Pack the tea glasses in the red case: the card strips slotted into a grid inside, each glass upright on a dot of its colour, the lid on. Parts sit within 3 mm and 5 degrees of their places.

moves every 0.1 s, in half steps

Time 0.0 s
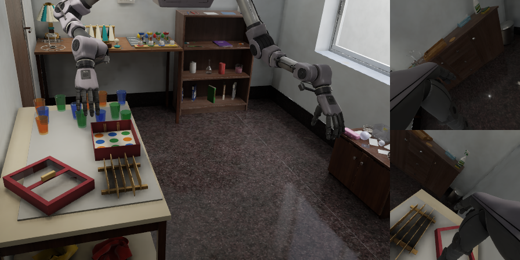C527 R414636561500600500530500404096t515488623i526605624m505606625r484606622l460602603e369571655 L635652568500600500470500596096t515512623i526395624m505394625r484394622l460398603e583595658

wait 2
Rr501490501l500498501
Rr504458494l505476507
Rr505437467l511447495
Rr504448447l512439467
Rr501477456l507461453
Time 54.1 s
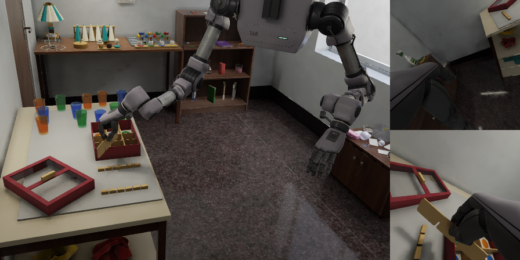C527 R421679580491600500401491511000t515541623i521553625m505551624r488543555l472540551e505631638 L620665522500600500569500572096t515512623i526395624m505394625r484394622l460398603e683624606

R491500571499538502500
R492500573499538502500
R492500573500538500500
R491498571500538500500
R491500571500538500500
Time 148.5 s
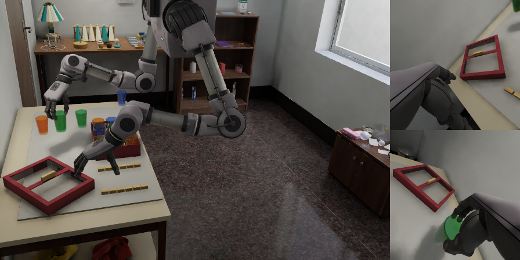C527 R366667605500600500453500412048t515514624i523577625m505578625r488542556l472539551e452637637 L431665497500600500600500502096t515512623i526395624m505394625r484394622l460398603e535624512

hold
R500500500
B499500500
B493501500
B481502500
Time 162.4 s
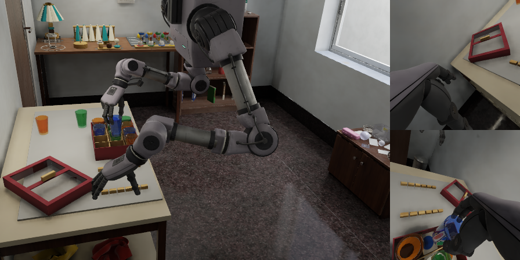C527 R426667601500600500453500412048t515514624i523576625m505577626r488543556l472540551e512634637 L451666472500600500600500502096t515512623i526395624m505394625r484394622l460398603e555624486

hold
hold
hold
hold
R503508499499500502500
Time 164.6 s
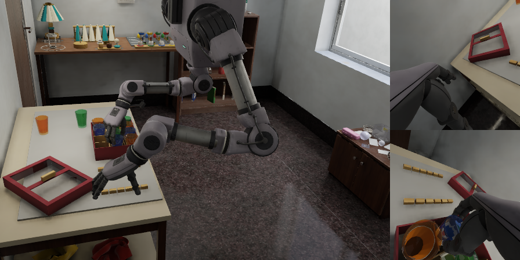C527 R427691600498600500453499412048t514514624i523576625m505577625r488543556l472540551e515633635 L451665472500600500600500502096t515512623i526395624m505394625r484394622l460398603e555624486

hold
hold
R500502500t501511499i500495500m500494499
Rt500504500i500498500m500498500
R500502500t500499500i500501500m500501500
hold
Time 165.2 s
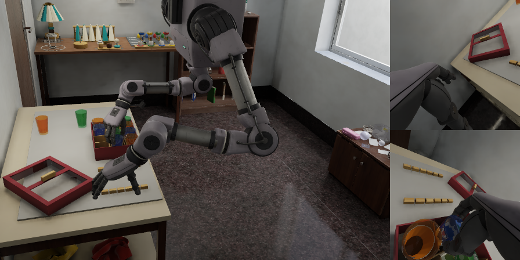C527 R427691601498600500453499412051t514512624i523577625m505578625r488543556l472540551e515633636 L451665472500600500600500502096t515512623i526395624m505394625r484394622l460398603e555624486

Rt500499500i500501500m500501500
R500498500i500501500m500501500
R500486500t500497500i500503500m500503500
R500470500t500494500i501508500m500507500r500499503l500499502
R495442502500502500500t501494500i501509500m500508500r500498506l500499504
R483424507500504500500t501496500r500497507l500499504
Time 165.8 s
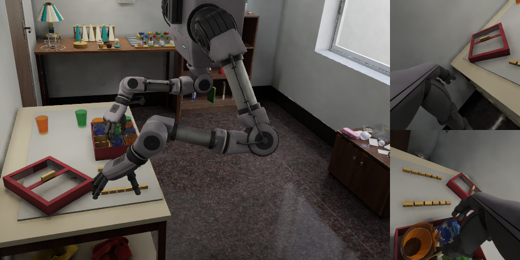C527 R426685601498600500453499412063t514507624i524585626m505585625r488542559l472539553e516633636 L451665472500600500600500502096t515512623i526395624m505394625r484394622l460398603e555624486

R448440522500514500500t501499500r500499505l500499505
R416468537500522500500r500500504l500499504
R396488545500528500500r500500503l500499504
R393496546500528500500l500499502
R393500548500530500500
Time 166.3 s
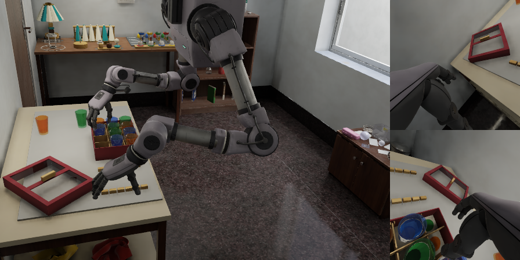C527 R406677609498600500437499422067t515506624i524588625m505588625r489540566l473538559e498634648 L451665472500600500600500502096t515512623i526395624m505394625r484394622l460398603e555624486

R393500548500530500500
R390500549500530500500
R391500547500530500500
R391500545500530500500
R391500547500530500500
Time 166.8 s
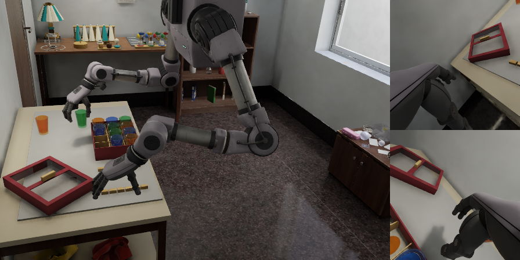C527 R378676622500600500419499442067t515506624i524588625m505588625r489540566l473538559e476633653 L451665472500600500600500502096t515512623i526395624m505394625r484394622l460398603e555624486

R393500546502528501500
R395502547502528501500
R393502546499530502500
R393502548502530501500
R391500547502530501500
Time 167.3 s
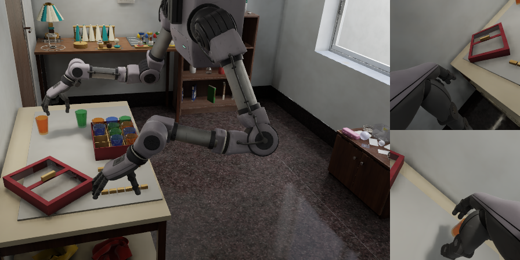C527 R351677634500600500407500464067t515506624i524588625m505588625r489540566l473538559e453629649 L451665472500600500600500502096t515512623i526395624m505394625r484394622l460398603e555624486

R392502543502528501500
R407518538502524501500
R426534530502520501500
R461540514
R488536504502504501500
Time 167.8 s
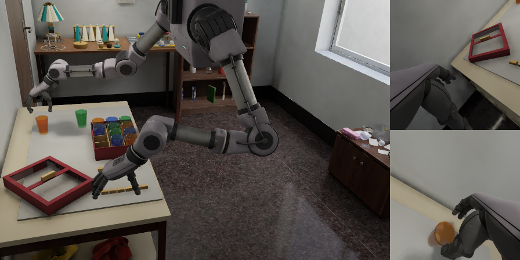C527 R329681643501600499401500483067t515506624i524588625m505588625r489540566l473538559e432618640 L451665472500600500600500502096t515512623i526395624m505394625r484394622l460398603e555624486

R503524499
R503512499
hold
hold
hold
hold
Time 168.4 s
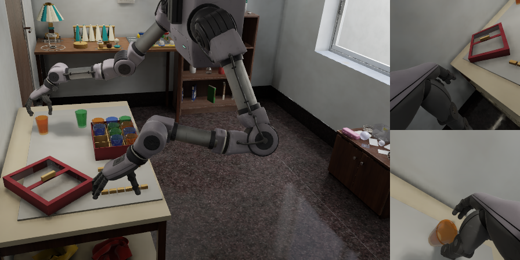C527 R329684643500600500401500483067t515506624i524588625m505588625r489540566l473538559e431618639 L451665472500600500600500502096t515512623i526395624m505394625r484394622l460398603e555624486

R501502498
hold
hold
hold
R498508499t500504500i500497500m500497500
R498516499499500502500t500505500i500495500m500495500
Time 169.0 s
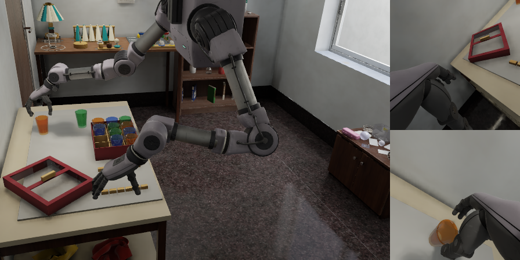C527 R329685643500600500401500483066t515506624i524587625m505587625r489540566l473538559e431617638 L451665472500600500600500502096t515512623i526395624m505394625r484394622l460398603e555624486

R499526497t500505500m500495500
R501532498t500505500i500495500m500495500
R500532500t500504500i500495500m500495500
R500522500t500499500i500495500m500495500
R499510502i500495500m500495500
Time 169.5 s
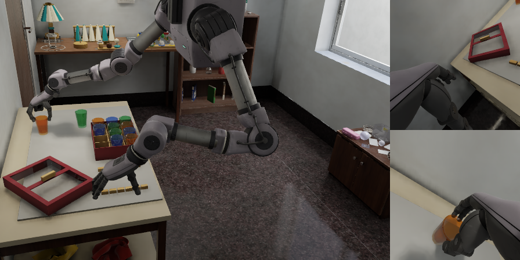C527 R329692643499600500401499483053t515512624i523579625m505579625r489540566l473538559e428615636 L451665472500600500600500502096t515512623i526395624m505394625r484394622l460398603e555624486

Ri500495500m500495500
Ri500495500m500495500
R500500500i500500499m500495500
Rt500505500i500499500m500499500
Rt500512499i500497499m500498499r500500498l500500499
Rt501518498i499493499m500496498r500500497l500500497
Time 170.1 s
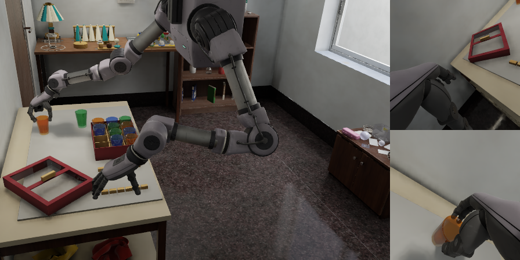C527 R329692643499600500401499483050t515510624i523576625m505575626r489540566l473538559e427615635 L451665472500600500600500502096t515512623i526395624m505394625r484394622l460398603e555624486

Rm500494498
R500488500t501516499i499491499m500492498r500500497
R498474499r500500497l500500498
R499448502l500500498
R499422502r500500497l500500498
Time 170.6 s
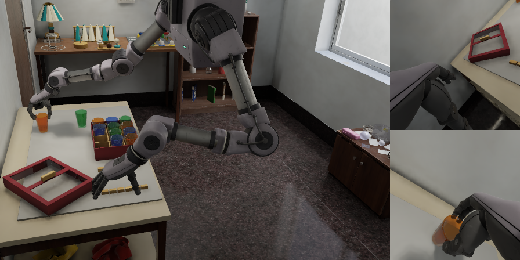C527 R329687642499600500401499483048t515512624i523575625m505575625r489540561l473538555e430617637 L451665472500600500600500502096t515512623i526395624m505394625r484394622l460398603e555624486

R502402501l500501498
R510402495498496499500
R537422483500486500500r500501498l500501498
R572452470501476498500
R593484462499468497500
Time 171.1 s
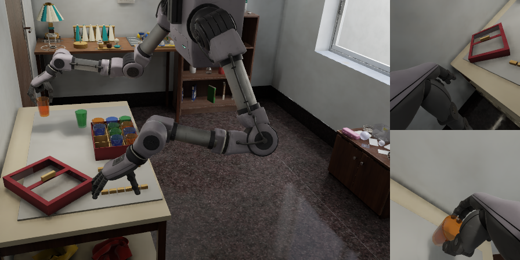C527 R336666640499600501403499475048t515512625i523575625m505575625r488541558l473539552e441623646 L451665472500600500600500502096t515512623i526395624m505394625r484394622l460398603e555624486

R602496457498464499500t502516498r500501499l500501499
R603500457498464499500
R603502457499464497500
R603502457499464497500r500501499l500501499
R601502458498464499500
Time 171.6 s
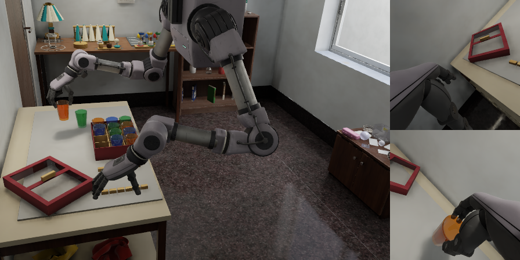C527 R363666629499600500415500447048t515512624i523575625m505575625r488542556l472540551e462629657 L451665472500600500600500502096t515512623i526395624m505394625r484394622l460398603e555624486

R602502457498464499500
R601502458499464497500
R602502457499464497500
R601502458499464497500
R602502457499464497500
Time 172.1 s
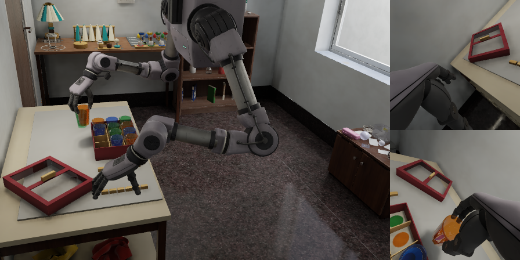C527 R389666618499600500436500423048t515512624i523575625m505575625r488543556l472540551e479630662 L451665472500600500600500502096t515512623i526395624m505394625r484394622l460398603e555624486

R599506458498466499500
R577528467498474499500
R547548480499482497500
R523550489
R508536496
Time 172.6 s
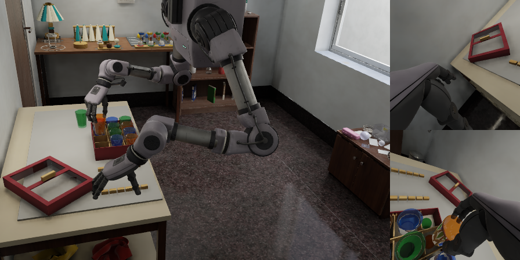C527 R406673611500600500453500412048t515512624i523575625m505575625r488543556l472540551e492632657 L451665472500600500600500502096t515512623i526395624m505394625r484394622l460398603e555624486

R502518501
R500506500
hold
hold
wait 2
R499498502
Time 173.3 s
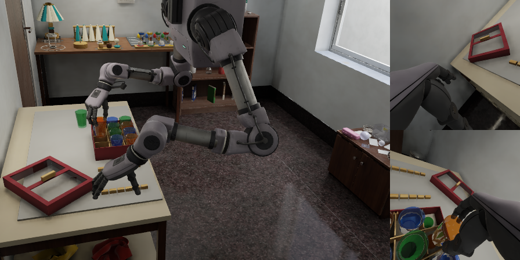C527 R406675611500600500453500412048t515512624i523575625m505575625r488543556l472540551e492633656 L451665472500600500600500502096t515512623i526395624m505394625r484394622l460398603e555624486

hold
hold
hold
R498508499498500499500
R497522497497500497500
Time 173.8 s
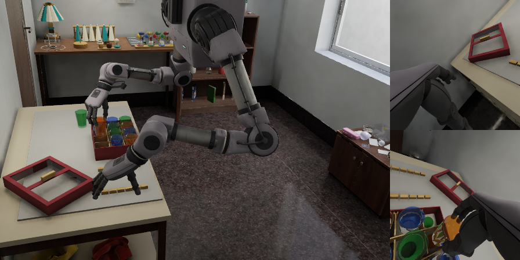C527 R406676611500600499453500412048t515512624i523575625m505575625r488543556l472540551e492632656 L451665472500600500600500502096t515512623i526395624m505394625r484394622l460398603e555624486

R497540497
R499554497
R500556500
R500550500
R500538500
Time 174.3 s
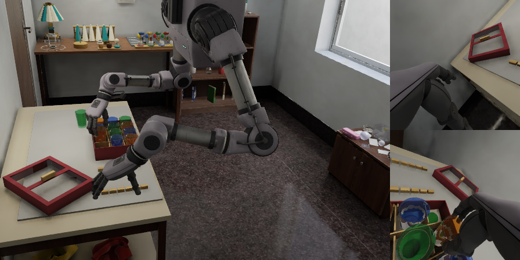C527 R406688611502600498453499412048t515512624i523575625m505575625r488543556l472540551e492634652 L451665472500600500600500502096t515512623i526395624m505394625r484394622l460398603e555624486

R500522500
R500510500
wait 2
R502502501t500512499i500493499m500495499
Rt500504500i500498500m500498500
R500504500t500499500i500501500m500501500
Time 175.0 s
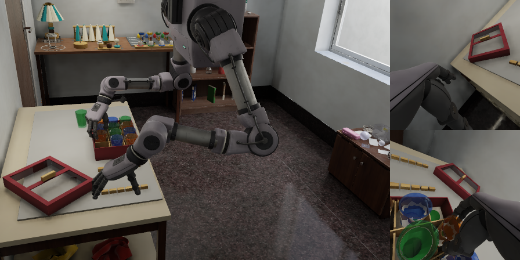C527 R406691610501600498453499412049t515511624i523576625m505575625r488543556l472540551e492634650 L451665472500600500600500502096t515512623i526395624m505394625r484394622l460398603e555624486

hold
Rt500499500i500501500m500501500
R502498501i500501500m500501500
R500486500t500497500i500503500m500503500
R499472502t500495500i501508500m500509500r500499503l500499502
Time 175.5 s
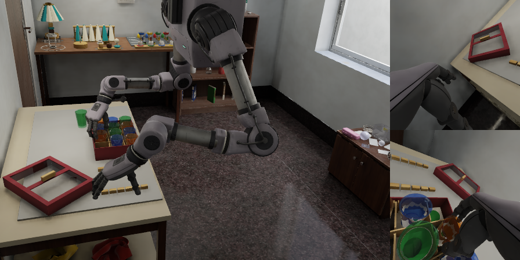C527 R406690610502600498453499412055t515508625i523579625m505578625r488543556l472540551e492634651 L451665472500600500600500502096t515512623i526395624m505394625r484394622l460398603e555624486

R497446503t500494500i501510500m500511500r500498506l501498505
R494426511t500496500r500497507l501498506
R474436538t500499500r500499506l500498505
R455458569500498500500t500501500r500500504l500499504
R439480591t500502500r500500503
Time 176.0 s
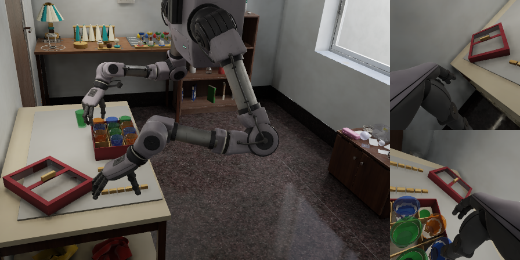C527 R399677620501600499454499411068t515505625i524588625m505588625r489540565l473537558e486629665 L451665472500600500600500502096t515512623i526395624m505394625r484394622l460398603e555624486

R437492597502500501500l500500502
R438500595
R439502593
R439500593499500502500
R437500597501500503500
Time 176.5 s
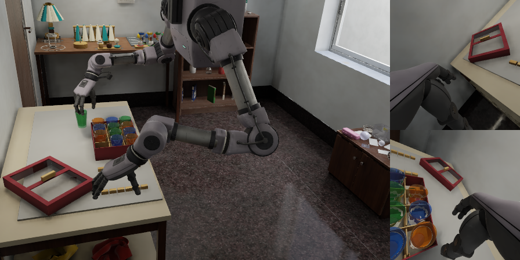C527 R383676645501600499454499411067t515506625i524588625m505588625r489540566l473537560e471614683 L451665472500600500600500502096t515512623i526395624m505394625r484394622l460398603e555624486

R437500597
R441504592
R450518578
R462532563
R478538533
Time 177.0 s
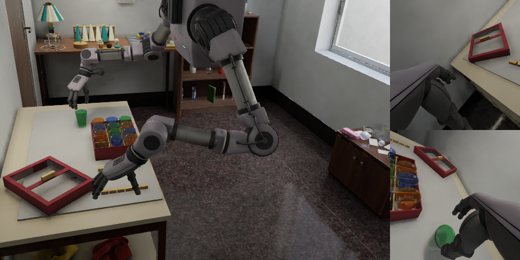C527 R370681665500600499453499411067t515506625i524588625m505588625r489540566l473537560e457611681 L451665472500600500600500502096t515512623i526395624m505394625r484394622l460398603e555624486

R492534510
R500520500
R503508499
hold
hold
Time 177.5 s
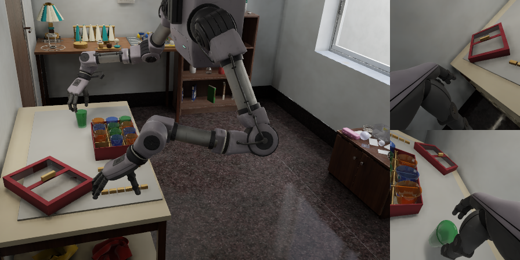C527 R370684665500600500453500411067t515506625i524588625m505588625r489540566l473537560e455613678 L451665472500600500600500502096t515512623i526395624m505394625r484394622l460398603e555624486

R500508500t500501500i500498500m500498500
R499516502t500504500i500495500m500495500
R500528500
R502534501t500504500i500495500m500495500
R502532501t500504500i500495500m500495500
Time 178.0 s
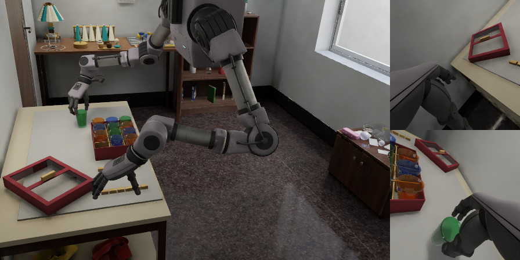C527 R370690666501600500453500411058t515510625i524582625m505582625r489540566l473537560e453614675 L451665472500600500600500502096t515512623i526395624m505394625r484394622l460398603e555624486

R500522500t500504500i500495500m500495500
Rt500504500i500495500m500495500
R500504500t500499500i500495500m500495500
Rt499500500i500499500m500499500
Rt500506500i500498500m500498500l500500499
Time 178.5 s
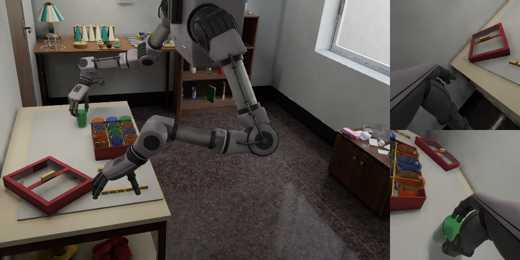C527 R370692665500600500453500411052t515510625i523577625m505577625r489540566l473537559e452615673 L451665472500600500600500502096t515512623i526395624m505394625r484394622l460398603e555624486

Rt501513499i500497500m500497499r500500497l500500498
Rt501516498i500494499m500494498l500500497
Ri499493499r500500497
R500498500t501515498i499491499m500491498r500500497l500500498
R500486500r500500497l500500498
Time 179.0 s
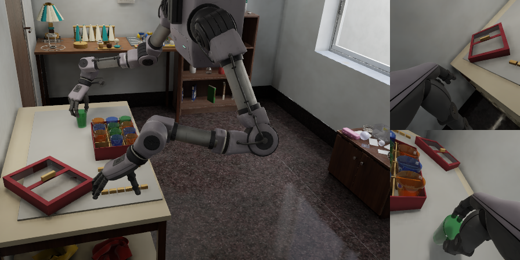C527 R370692666500600500453500411049t515514624i523577625m505577625r489540562l473537556e452615673 L451665472500600500600500502096t515512623i526395624m505394625r484394622l460398603e555624486

R500470500l500500498
R499440502r500501497l500500498
R498414499
R502394494499500502500r500501497l500501498
R511396480
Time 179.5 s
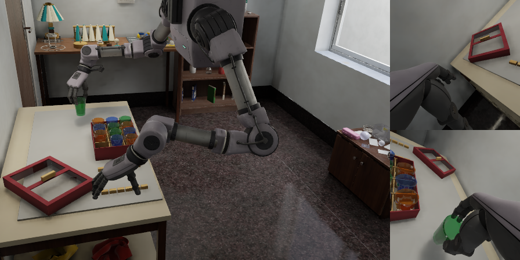C527 R370673665499600500453500412049t515513624i523577626m505577625r488541557l473538553e457608684 L451665472500600500600500502096t515512623i526395624m505394625r484394622l460398603e555624486

R530428449500500500500
R547466417r500501499l500501498
R558494399
R562498394
R558500399
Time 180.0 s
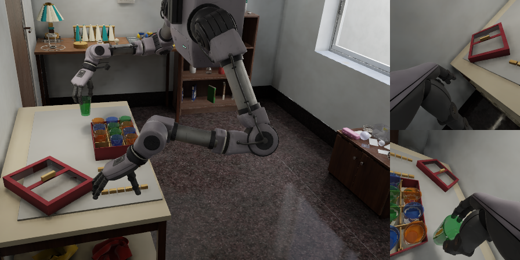C527 R383666643500600501453500412049t515513624i523577626m505577625r488542556l472539551e468606690 L451665472500600500600500502096t515512623i526395624m505394625r484394622l460398603e555624486

R559500395
R559500395
R559500395
R558500397
R559500395
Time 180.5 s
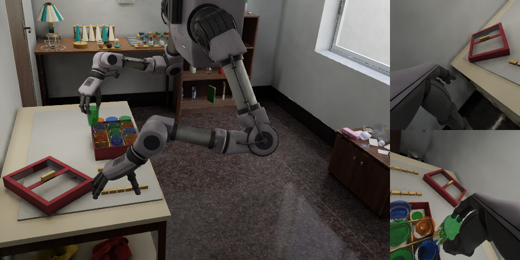C527 R399666616499600500453500412049t515513624i523577626m505577625r488542556l472539551e482625671 L451665472500600500600500502096t515512623i526395624m505394625r484394622l460398603e555624486

R558500397
R557502401
R547522419
R533542441
R519548470
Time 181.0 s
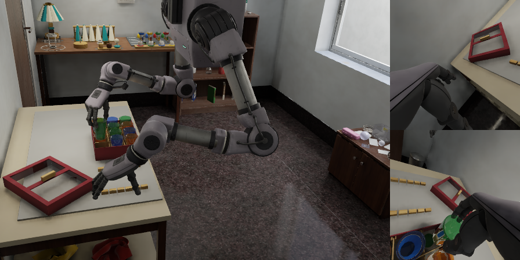C527 R410672596500600500453500412049t515513624i523577626m505577625r488542556l472539551e496638633 L451665472500600500600500502096t515512623i526395624m505394625r484394622l460398603e555624486

R506538489
R500520500
hold
R500500500
hold
R500502500
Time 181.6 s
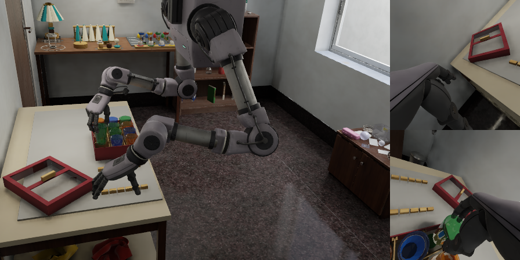C527 R411675596500600500453500412049t515513624i523577626m505577625r488542556l472539551e498638630 L451665472500600500600500502096t515512623i526395624m505394625r484394622l460398603e555624486

R500508500499500497500
R502520501498500495500
R500538500
R500552500
R500556500
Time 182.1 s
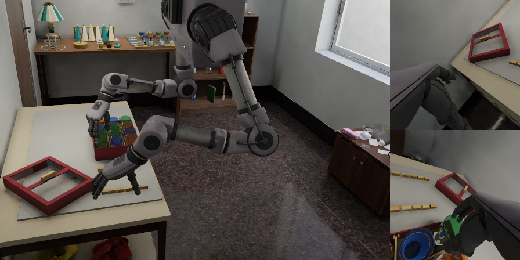C527 R411684595502600499453500412049t515513624i523577626m505577625r488542556l472539551e498638631 L451665472500600500600500502096t515512623i526395624m505394625r484394622l460398603e555624486

R502552501
R500538500
R500522500
hold
R500502500
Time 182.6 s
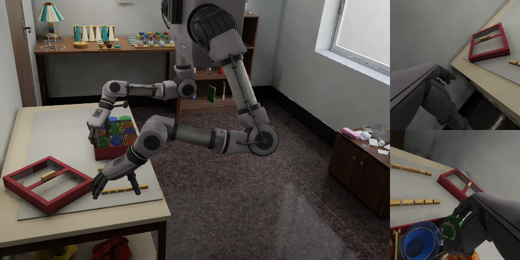C527 R411691596502600499453500412049t515513624i523577626m505577625r488542556l472539551e498638631 L451665472500600500600500502096t515512623i526395624m505394625r484394622l460398603e555624486

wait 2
R500502500t502512499i500494499m500494499r500501500l500501500
Rt501504500i500498500m500498500
Rt500499500i500501500m500501500r500499500l500499500
Rr500499500l500499500
Ri500501500m500501500
R500500500t500499500i500501500m500501500
R500490500t500497500i500503500m500503500
R500476500t500493500i501508500m500507500r500499503l500499502
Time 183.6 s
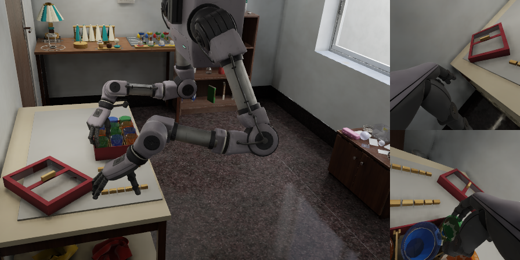C527 R411690596502600499453500412055t515510624i523580626m505580625r488542556l473539551e498638631 L451665472500600500600500502096t515512623i526395624m505394625r484394622l460398603e555624486

R500456500t500495500m500507500r500499505l500499505
R500444500t500498500r500500506l500499506
R500450500t500501500r500499506l500499505
R500466500r500499505l500500504
R500482500
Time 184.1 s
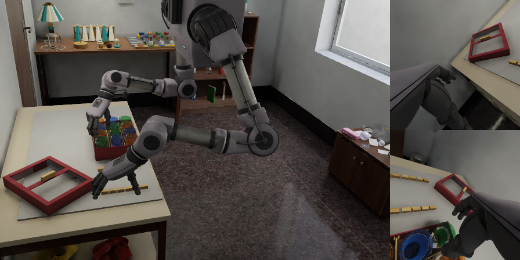C527 R411679595502600499453500412064t515507624i524586626m505586625r489540565l473537558e498638631 L451665472500600500600500502096t515512623i526395624m505394625r484394622l460398603e555624486

hold
hold
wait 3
Rt500498500i500503500m500495499
Rt500492501i501509501m500478490
Rt500485500i501514500m500464472
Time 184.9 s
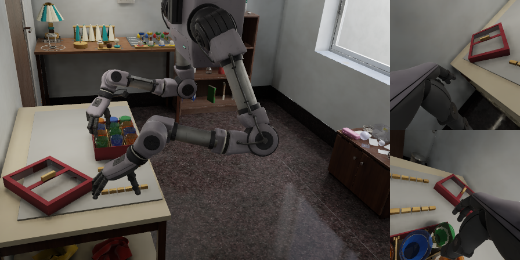C527 R411679596502600499453500412065t515502625i525593626m505572620r489540566l473538559e498638631 L451665472500600500600500502096t515512623i526395624m505394625r484394622l460398603e555624486

Rt500484499i501514499m500465460
Rt500489498i501509498m500480461
hold
Rm500499491
Rm500500497
Rt500502501i500501500
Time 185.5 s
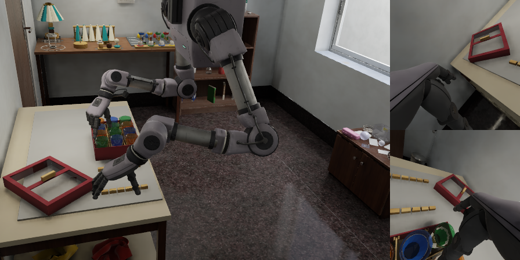C527 R411679596502600499453500412069t515488623i525601626m505544575r489540566l473538559e498638631 L451665472500600500600500502096t515512623i526395624m505394625r484394622l460398603e555624486

R507498504500502500500t500505501i500497500
R516498508500504500500t500509501i499494500
R535500514502510501500t500511501i499491500
R550502521501514503500t500511500i499490499
R559508524501514503500i499490499
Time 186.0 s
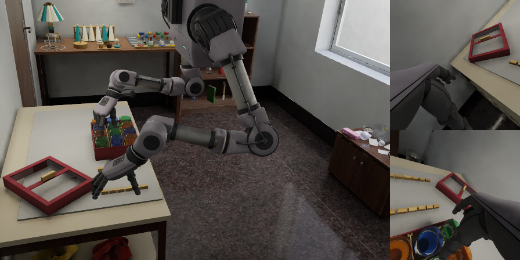C527 R419679599501600500447500415049t515502627i524589626m505544575r489540566l473538559e506636633 L451665472500600500600500502096t515512623i526395624m505394625r484394622l460398603e555624486

R554516523502512501500i500497500
R532520513t500501498i500497500
R513520505500504500500t500502499i500498500
Rt500501500i500499500
R500504500t500507500i500495500m500500499
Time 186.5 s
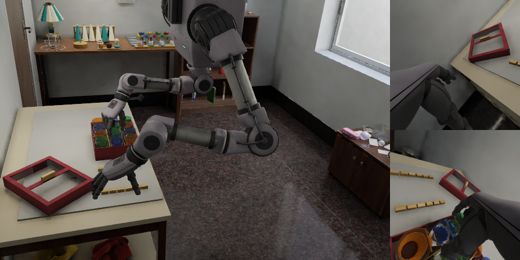C527 R425683602500600500443500418044t515505624i524585626m505544575r489540566l473538559e516633634 L451665472500600500600500502096t515512623i526395624m505394625r484394622l460398603e555624486

Rt500502500i500499500
Rt500502500i500497500
Rt500498500i500502500
Rt500497501i500504501m500499504
Rt500491501i501512501m500502520
Rt500488500i501514500m500522542
Rt500485499i502517498m500555545
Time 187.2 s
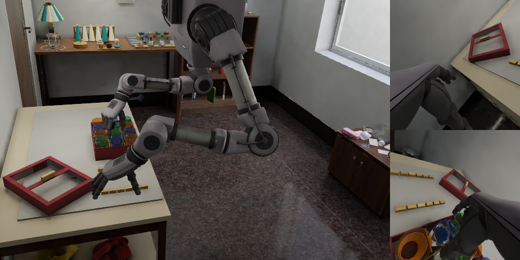C527 R425683601501600500443500418055t515500625i525594627m505546596r489540566l473538559e516633634 L451665472500600500600500502096t515512623i526395624m505394625r484394622l460398603e555624486

Rt500489498m500553530
Rt500492498m500537509
Rm500517500
Ri500501500m500509500
Rm500506500
